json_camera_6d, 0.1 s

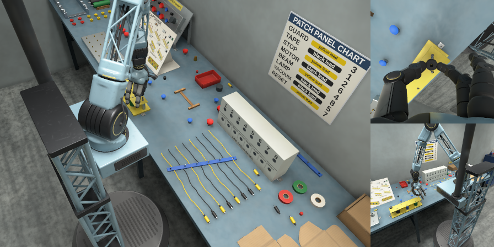R -248 -175 1568, -6 65 76, -39 68 -62, 23, tips 0 -26 175, 30 95 177, 0 20 177, -30 95 176. Base. Camera 1228, 6 -65 -76
{"arm": {"position": [-0.248, -0.175, 1.568], "rotation": [0.921, 0.329, -0.209, -0.386, 0.684, -0.619], "gripper": 0.023, "thumb": [0.000, -0.026, 0.175], "index": [0.030, 0.095, 0.177], "middle": [0.000, 0.020, 0.177], "ring": [-0.030, 0.095, 0.176]}, "base": [0.000, 0.000, 0.000]}

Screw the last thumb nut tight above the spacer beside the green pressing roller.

{"arm": {"position": [-0.253, -0.174, 1.568], "rotation": [0.929, 0.317, -0.190, -0.363, 0.690, -0.626], "gripper": 0.008, "thumb": [0.000, -0.018, 0.173], "index": [0.030, 0.095, 0.177], "middle": [0.000, 0.008, 0.173], "ring": [-0.030, 0.095, 0.176]}, "base": [0.000, 0.000, 0.000]}
